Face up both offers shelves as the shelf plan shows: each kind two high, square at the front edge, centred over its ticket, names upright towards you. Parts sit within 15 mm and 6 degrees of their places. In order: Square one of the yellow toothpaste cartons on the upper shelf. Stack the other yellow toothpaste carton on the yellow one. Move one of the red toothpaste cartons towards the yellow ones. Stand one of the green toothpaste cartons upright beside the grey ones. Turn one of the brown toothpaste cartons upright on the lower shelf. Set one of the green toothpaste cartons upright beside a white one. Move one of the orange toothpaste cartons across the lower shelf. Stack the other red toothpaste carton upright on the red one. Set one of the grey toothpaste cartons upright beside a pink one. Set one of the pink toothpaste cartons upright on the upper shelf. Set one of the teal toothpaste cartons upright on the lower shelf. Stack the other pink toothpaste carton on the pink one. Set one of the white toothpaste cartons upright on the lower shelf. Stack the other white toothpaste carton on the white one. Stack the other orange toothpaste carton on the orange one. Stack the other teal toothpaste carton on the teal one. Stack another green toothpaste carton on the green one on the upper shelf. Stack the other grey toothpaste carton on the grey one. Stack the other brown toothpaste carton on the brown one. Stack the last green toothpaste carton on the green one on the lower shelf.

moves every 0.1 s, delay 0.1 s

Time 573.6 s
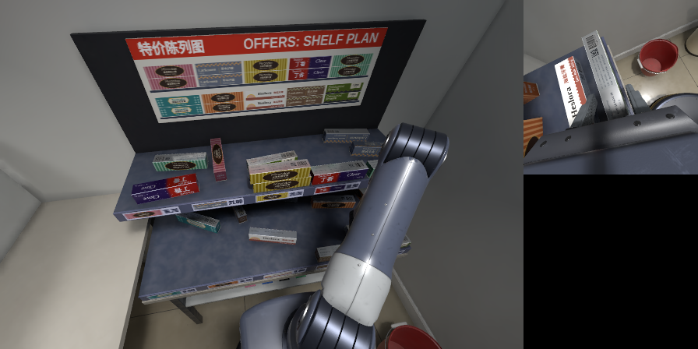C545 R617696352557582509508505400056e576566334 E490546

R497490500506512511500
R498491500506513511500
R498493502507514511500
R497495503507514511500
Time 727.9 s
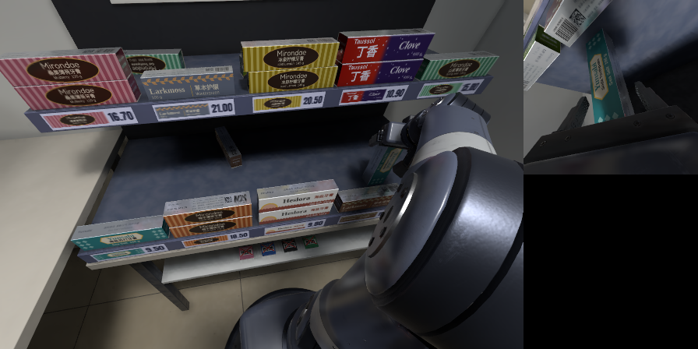C545 R590589369520571567404500528087e533526265 E490546

R500498500512518495500
R500499500509514496500
R500499500506510496500
R501500500505509497500
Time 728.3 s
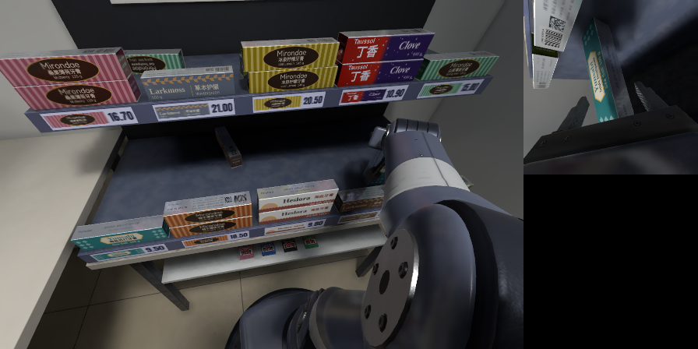C545 R590589369542558570414500551087e530527257 E490546

R501499500505508497500
R500499500505507497500
R500500500504508497497
R501500500504509497500
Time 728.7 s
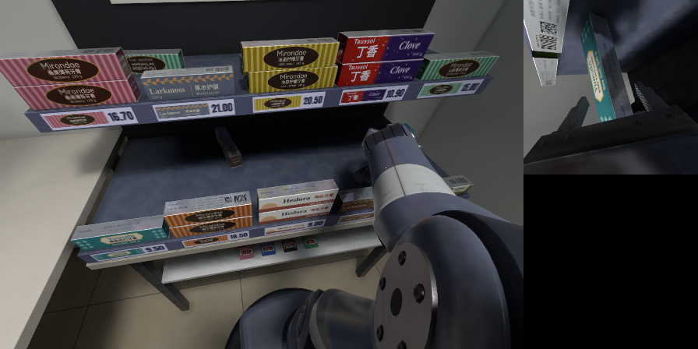C545 R590588369552550569421500561087e531527256 E490546

R501499500505509496500
R501499500505510495500
R501499500505510494500
R501499500505510494500
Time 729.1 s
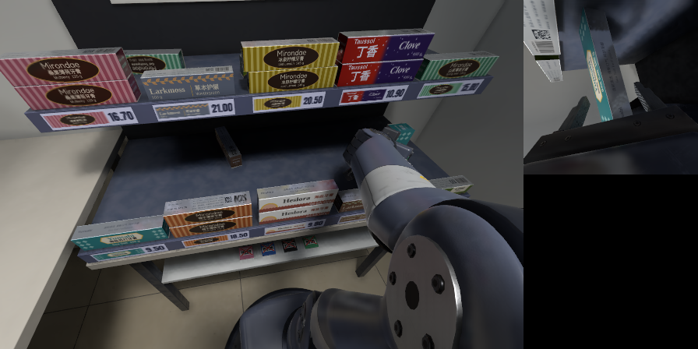C545 R590588369565542563430500572084e533527258 E490546

R500499500505510495496
R500499501505510495500
R501499501505512493495
R501499500506516490500
